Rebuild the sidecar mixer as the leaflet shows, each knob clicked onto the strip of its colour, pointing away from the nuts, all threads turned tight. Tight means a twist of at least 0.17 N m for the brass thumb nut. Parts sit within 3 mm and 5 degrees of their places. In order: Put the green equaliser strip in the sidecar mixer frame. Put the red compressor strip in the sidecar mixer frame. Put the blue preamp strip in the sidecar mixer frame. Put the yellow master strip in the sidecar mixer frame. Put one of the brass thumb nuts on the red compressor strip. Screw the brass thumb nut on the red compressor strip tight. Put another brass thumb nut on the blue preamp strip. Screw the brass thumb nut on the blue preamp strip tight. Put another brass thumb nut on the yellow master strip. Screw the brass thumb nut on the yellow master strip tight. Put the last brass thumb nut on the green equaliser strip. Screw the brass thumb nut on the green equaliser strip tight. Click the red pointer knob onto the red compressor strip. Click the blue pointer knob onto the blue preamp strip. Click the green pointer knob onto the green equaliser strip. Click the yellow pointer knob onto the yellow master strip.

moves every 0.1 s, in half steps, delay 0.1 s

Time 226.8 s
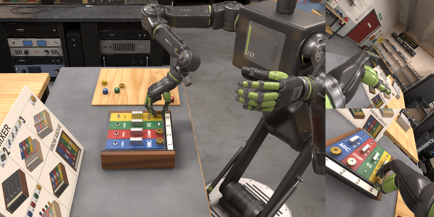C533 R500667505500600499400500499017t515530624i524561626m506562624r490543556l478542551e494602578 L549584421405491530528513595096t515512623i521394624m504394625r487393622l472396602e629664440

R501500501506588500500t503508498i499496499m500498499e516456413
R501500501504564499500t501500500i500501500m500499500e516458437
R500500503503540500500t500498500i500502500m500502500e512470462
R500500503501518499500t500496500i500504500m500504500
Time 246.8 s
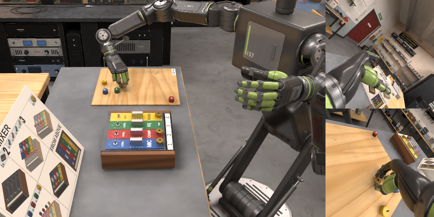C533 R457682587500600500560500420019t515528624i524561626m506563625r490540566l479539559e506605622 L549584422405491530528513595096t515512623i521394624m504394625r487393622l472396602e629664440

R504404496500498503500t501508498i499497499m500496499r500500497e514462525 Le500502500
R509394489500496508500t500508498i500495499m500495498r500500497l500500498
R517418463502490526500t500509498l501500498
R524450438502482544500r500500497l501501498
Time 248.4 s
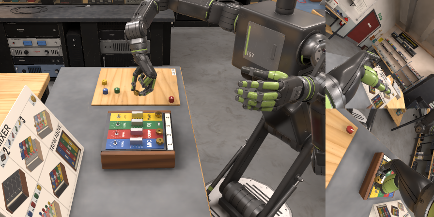C533 R481654521455585472588538472017t515529624i524561625m506562625r490543556l478542551e500591609 L549584421405491530528513595096t515512623i521394624m504394625r487393622l472396602e629664440

R554500405530468465500
R553504409539470457500
R548508422537474461500e507522326
R538514441531480469500t500511497i499495499
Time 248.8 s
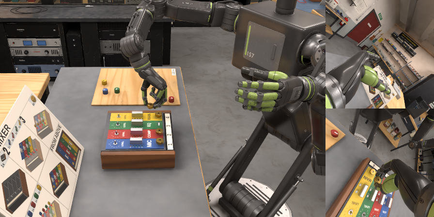C533 R496656498488599488599512504017t515529624i524561625m506562625r490543556l478542551e496593567 L549584421405491530528513595096t515512623i521394624m504394625r487393622l472396602e629664440

R524512467521490481500t500513497m500494498
Rt500509498i499496499m500495499
hold
Rm500495498
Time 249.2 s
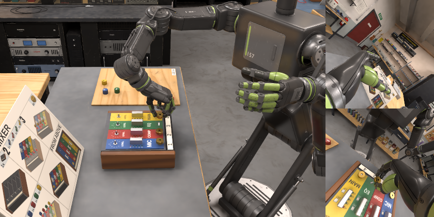C533 R501659492501600500599499512017t515530624i524561625m506562625r490543556l478542551e498597555 L550584421405490530528513595096t515512623i521394624m504394625r487393622l472396602e629664440

R500498503
hold
hold
hold
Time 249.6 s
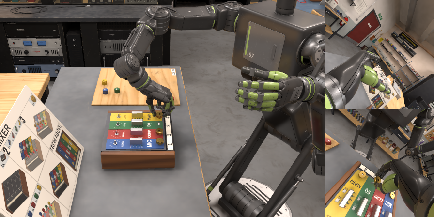C533 R501659493500600500599500512017t515529624i524561625m506562625r490543556l478542551e498597556 L549584421405491530528513595096t515512623i521394624m504394625r487393622l472396602e629664440

hold
R500498506
hold
R500498506
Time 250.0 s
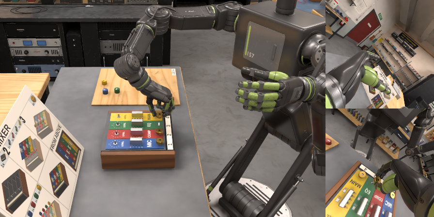C533 R501659493500600500599500512017t515529624i524561625m506562625r490543556l478542551e498597556 L549584421405491530528513595096t515512623i521394624m504394625r487393622l472396602e630664440

R501498504
hold
hold
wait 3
R500514500
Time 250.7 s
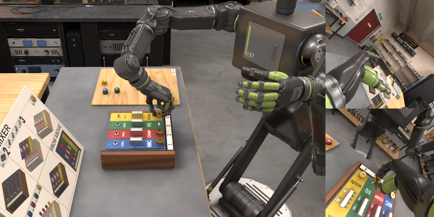C533 R501659493500600500599500512017t515529624i524561625m506562625r490543556l478542551e498597556 L549584421405491530528513595096t515512623i521394624m504394625r487393622l472396602e629664440

R497530500
R497530500
R499518501
hold
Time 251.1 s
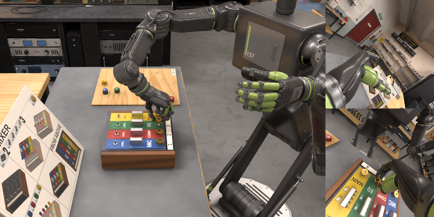C533 R500665492500600500599500512017t515529624i524561625m506562625r490543556l478542551e498600555 L549584421405491530528513595096t515512623i521394624m504394625r487393622l472396602e629664440

R501502504
hold
hold
R501502501
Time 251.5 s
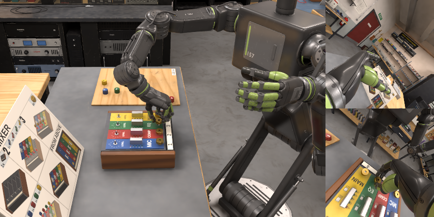C533 R500665493500600500599500512017t515529624i524561625m506562625r490543556l478542551e498600555 L549584421405491530528513595096t515512623i521394624m504394625r487393622l472396602e630664440

R504504502501506501500
R503504503501544501500e490494533
R501500501500588500500
R501500501500608500500e481486598
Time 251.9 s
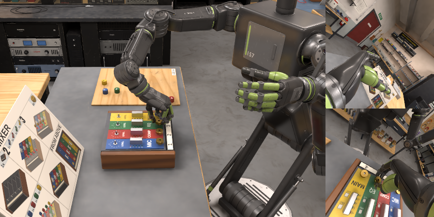C533 R500666492499600501599501488018t515529624i524561625m506562625r490543556l478542551e497600558 L549584421405491530528513595096t515512623i521394624m504394625r487393622l472396602e630664440

R501500501500610500500t501511497m500495498
R501500501500606500500t501513496i499495498m500494497e496466582
R501500499500604500500t502514496m500493497
R501500499499590501500e510432534
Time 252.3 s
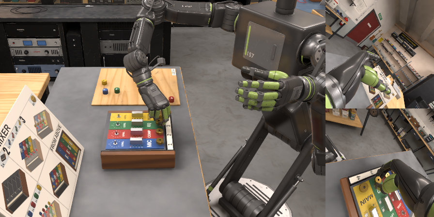C533 R500666492500600502551501414017t515529624i524561625m506561624r490543556l478542551e495591581 L549584422405491530528514595096t515512623i521394624m504394625r487393622l472396602e629664440

R503500500499574501500m500494498
R501500499500566500500e527398465
R500500500500556500500e535398444
R500500500500540500500e529432452
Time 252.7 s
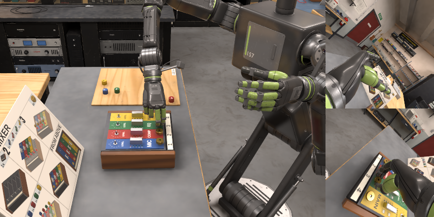C533 R500666492500600501508501400017t515529624i524561625m506561624r490543556l478542551e498577579 L549584422405491530528513595096t515512623i521394624m504394625r487393622l472396602e629664440

R501500501500528500500e515470475
R501500501500522500500e503494494
R501500501500522500500
R501500501500524500500
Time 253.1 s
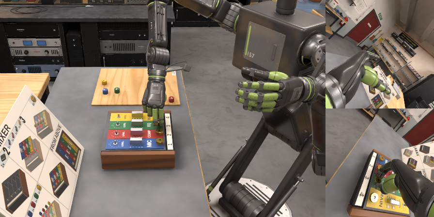C533 R500666492500600500488500401017t515529624i524561625m506562624r490543556l478542551e502567573 L549584421405491530528513595096t515512623i521394624m504394625r487393622l472396602e629664440

R501500501500524500500
R500500500500522500500
R500500500500522500500
R500500500501524501500
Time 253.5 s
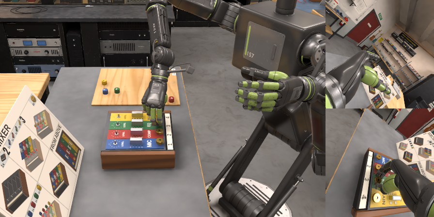C533 R500666492500600500471500404017t514529624i524561625m506562624r490543556l478542551e499573578 L549584421405491530528513595096t515512623i521394624m504394625r487393622l472396602e629664440

R499502501501548501500
R499502501501582501500
R497500503501602501500e496524445
R497500503501610501500
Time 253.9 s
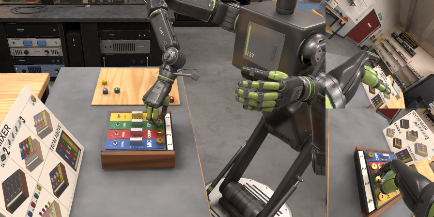C533 R500666492500600500425500434017t515529624i524561625m506562624r490543556l478542551e497580574 L549584421405491530528513595096t515512623i521394624m504394625r487393622l472396602e629664440

R497502503501612501500e512514406
R496500504501612501500
R496500504503612500500e520522412
R497500506503612500500i499496499
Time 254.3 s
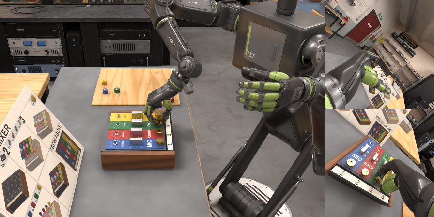C533 R500666492500600499400500501017t515529624i524561625m506561624r490543556l478542551e499583559 L550584421405490530528513595096t515512623i521394624m504394625r487393622l472396602e629664440

R498500504503594500500t501507498i500498499m500498499
R500500503503566500500t501500500i500501500m500501500e513520461
R501498504503538500500t501498500i500503500m500503500
Rt501496500i500505500m500504500
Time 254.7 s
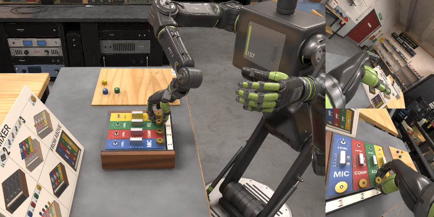C533 R500666492500600500418500557020t514527624i524561624m506562624r490543556l478542551e503588546 L549584421405491530528513595096t515512623i521394624m504394625r487393622l472396602e629664440

Rt501496500i500507501m500507501r500499502l500499502
Rt501496500i500506501r500499504
Rt500499500i500505501m500504501r500497505l501498505
R503498503500490500500r500499506l500499503
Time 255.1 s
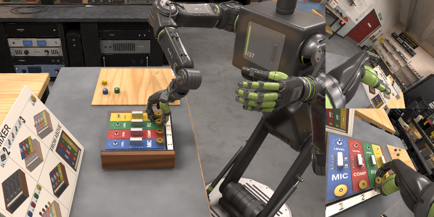C533 R500666493500600500420500560031t515522624i524568625m506569625r490542559l478541553e503588545 L549584421405491530528513595096t515512623i521394624m504394625r487393622l472396602e629664440

R504498502499472499500m500501500l501498504
R501498501499446499500r500500504l501498503
R501498501500418500500l501499503e486474545
R501498504497402500500
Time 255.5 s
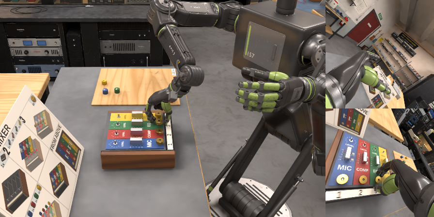C533 R500666492500600500403500524032t515523624i524570626m506570625r490540565l479538558e501585551 L549584421405491530528513595096t515512623i521394624m504394625r487393622l472396602e630664440

R501498504499398499500r500500501e480478577
R503498503499398499500l500501501
R501498501497396500500e486490588
R501498501497396500500
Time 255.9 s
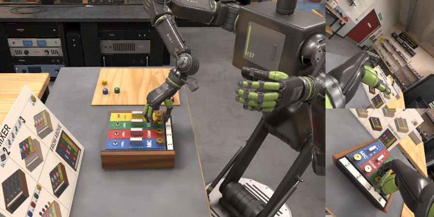C533 R500666492500600501414500448032t515523624i524570626m506570625r490540566l479539559e497581569 L549584421405491530528513595096t515512623i521394624m504394625r487393622l472396602e629664440

R501498501499398499500e496490573
R501496501499414499500
R500496500497440500500e506478522
R500496500499458499500
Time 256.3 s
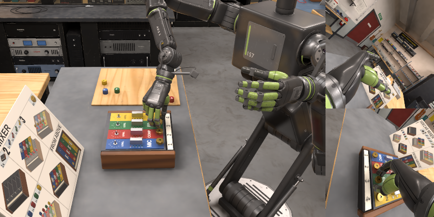C533 R500666492500600501458501409032t515523624i524570626m506570625r490540566l479539560e497579579 L549584421405491530528513595096t515512623i521394624m504394625r487393622l472396602e629664440

R501498501499464499500
R501498501499464499500
R500498503499464499500e512468478
R497496500499468501500
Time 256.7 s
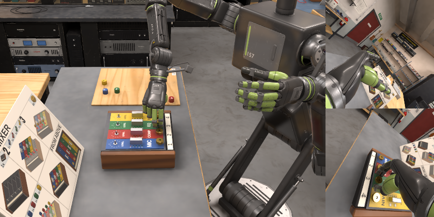C533 R500666492500600501486501401032t515523624i524570626m506570625r490540566l479539560e499573578 L549584421405491530528513595096t515512623i521394624m504394625r487393622l472396602e629664440

R500498500499470501500
R503500503500468500500
R501498504500468500500e477580540
R501498504500470500500
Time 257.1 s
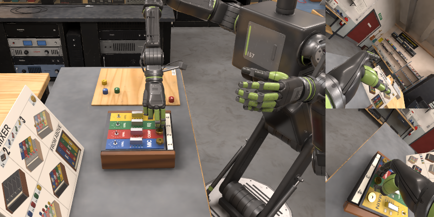C533 R500666492500600500509500400032t515523624i524570626m506570625r490540566l479539560e497578581 L549584421405491530528513595096t515512623i521394624m504394625r487393622l472396602e629664440

R501498504500470500500e489560518
R503498500500462500500e491566511
R501498501499440501500e492584497
R500498503497418500500t500505500i500494500m500495500
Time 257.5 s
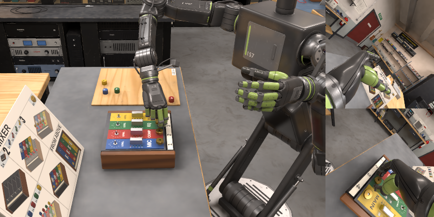C533 R500666492500600501543501410032t515523624i524570626m506570625r490540566l479539560e494597585 L549584421405491530528513595096t515512623i521394624m504394625r487393622l472396602e629664440

R500498503499406499500
R500496500500398500500t500505500i500494500m500495500
R500498500499396501500t500504500i500494500m500495500e508516398
R503498500499398501500t500504500i500493500m500495500
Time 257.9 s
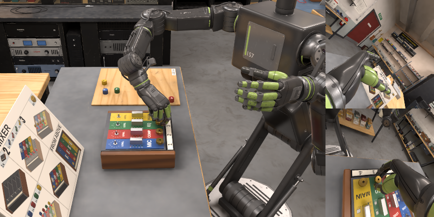C533 R500666493500600500589500454022t515528624i524564626m506565625r490540566l479539560e494605575 L549584421405491530528513595096t515512623i521394624m504394625r487393622l472396602e629664440

R501496501501414501500t500504500i500498499m500499500
R500498503501440501500t500504499i499496498m500499499
R500498503501504501500t500510497i498494498m500497498r500500497l500500498e500494494
R501498504501568501500t500512496i498492498m500495498e484492560
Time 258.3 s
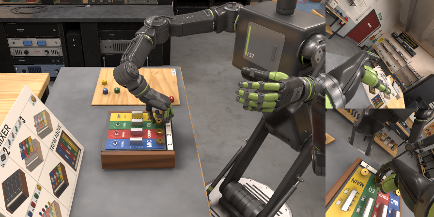C533 R500666492500600500600500498018t516529625i524562626m506563625r490540565l479539559e497606559 L549584421405491530528513595096t515512623i521394624m504394625r487393622l472396602e630664440

R501498504501598501500t500510497i499494498l501500497
R503498503500606500500i499493498r500500497e486490598
R501498501500606500500t503511497l501500498
R501498501500602500500t504514496i499493498m499494498r500500497l500500498e497468578
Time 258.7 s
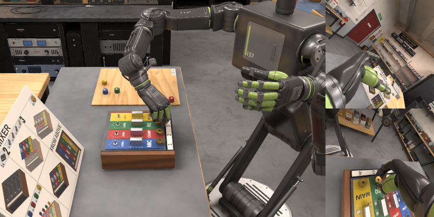C533 R500666493500600501571501429017t513530624i524561626m506563625r491540562l479540556e494603579 L549584422405491530528513595096t515512623i521394624m504394625r487393622l472396602e629664440

R503498500499586501500r499500497l500500498e503450554
R503498500499570501500l500500498
R503498500500562500500i498493498m500495498r500501497l500501498
R503498500500558500500e506444497
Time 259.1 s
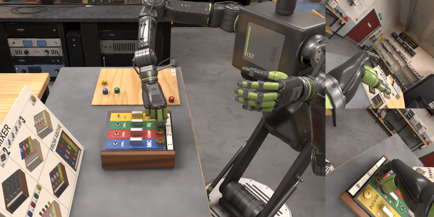C533 R500666492500600501526501404017t514530624i524561626m506562625r490540559l479540554e494596586 L549584421405491530528513595096t515512623i521394624m504394625r487393622l472396602e629664439

R503498500500554500500e509432483
R504498502500550500500t504514496r499501499l500501498
R504498502500548500500
R504500502501550499500
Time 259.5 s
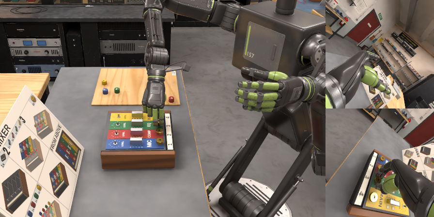C533 R500666492500600500483500401017t514530624i524561626m506562625r490541557l478541551e496583584 L549584421405491530528513595096t515512623i521394624m504394625r487393622l472396602e629664440

R504500502503562500500r500502499
R503498503501576501500
R501500501500586500500e495520459
R501500501500598500500
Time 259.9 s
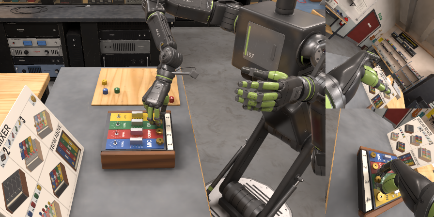C533 R500666492501600500435500424017t515530624i524562626m506562625r490543556l478541551e495587580 L549584421405491530528513595096t515512623i521394624m504394625r487393622l472396602e629664440

R501498501501604501500e506508408
R501498501504606502500
R500498500503608500500
R500498500503608500500e520524409
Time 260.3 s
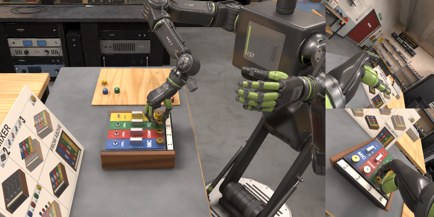C533 R500666492500600499400500493017t515530624i524561626m506562625r490543556l478541551e497590561 L549584421405491530528513595096t515512623i521394624m504394625r487393622l472396602e629664440

R501498501503598500500t502508498i499495499m500497499
R501498501503572500500t501502500i500499500m500499500
R500498503503544500500t501498500i500502500m500502500
R501498504501522499500t501497500i500504500m500504500
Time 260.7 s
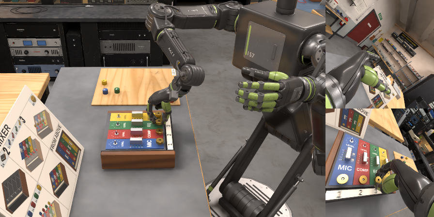C533 R500666492500600499410500543018t514529624i524562626m506563625r490543556l478541551e500594551 L549584421405491530528513595096t515512623i521394624m504394625r487393622l472396602e629664440

Rt501494500i500510500m500507500r500499501l500499501
Rt501494500m500506500r500500503l501498503
Rt500497500i500505499r500499504l501498505
Rr500497505l500499504
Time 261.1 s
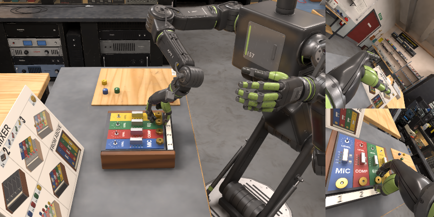C533 R500666492500600500413500549033t515522624i524571626m506570625r490542559l479539554e500595549 L549584421405491530528513595096t515512623i521394624m504394625r487393622l472396602e630664440

R501498501500490500500t500501500i500499500r500498506
R501498501500474500500l500500502
R501498504500448500500r500501503e490482531
R500498503499416499500r500500502l501500502
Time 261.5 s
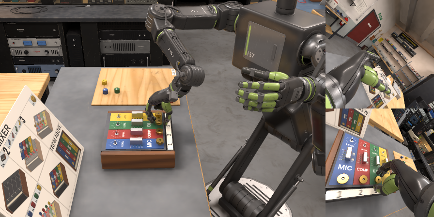C533 R500666492500600500404500529032t515523624i524570626m506570625r490540565l478539557e499593553 L549584421405491530528513595096t515512623i521394624m504394625r487393622l472396602e630664440

R501498504499396499500e480472580
R501498504499390499500l500500502
R503498503499388499500e487486596
R503498503497388500500l500500501
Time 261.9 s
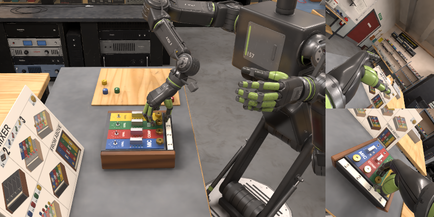C533 R500666492501600501408501460032t515523624i524570626m506570625r490540566l479539559e496589566 L549584421405491530528513595096t515512623i521394624m504394625r487393622l472396602e629664440

R501498501497396500500e497490581
R500498503497412500500
R501496501497424497500e507468526
R501498501497434497500e510458502
